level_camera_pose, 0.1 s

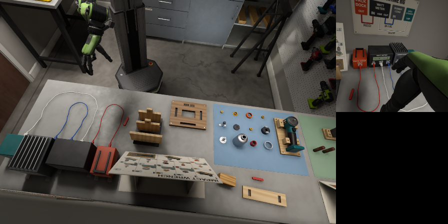R -273 659 586, 25 93 -28, -65 -5 -76, 96, tips 15 -12 123, 23 106 124, 6 106 125, -10 40 66. Base. Camera 940, 7 88 47, 100 -7 0
R432665396525593472435495424096t500500500i500500500m500500500r500500500 B500500500

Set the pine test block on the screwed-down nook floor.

Ri499500500m499500500r500499501 B555501530
